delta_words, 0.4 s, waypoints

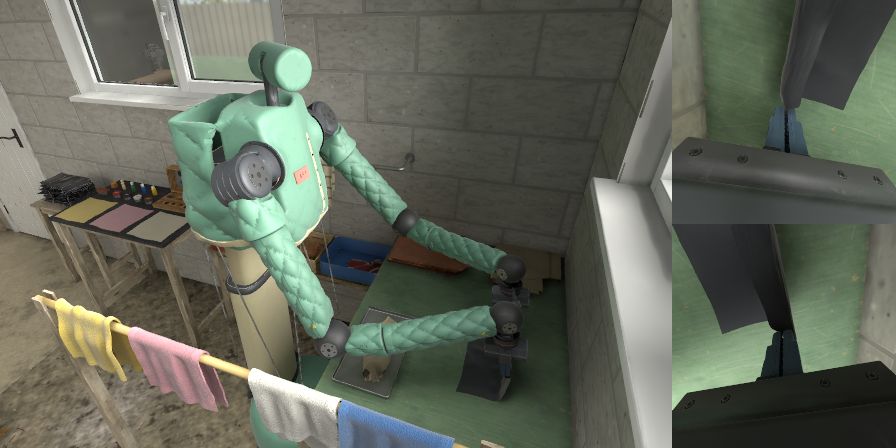R 442 1037 800, 13 99 -5, 92 -14 -37, 2. L 529 1037 1006, 13 99 -5, -92 14 37, 2. Base. Camera 1974, -3 53 85, 100 6 0

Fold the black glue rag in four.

R right 21 down 10 near 10 tipaway 0 open 1 L right 24 down 10 near 5 tipaway 0 open 2 B500500500
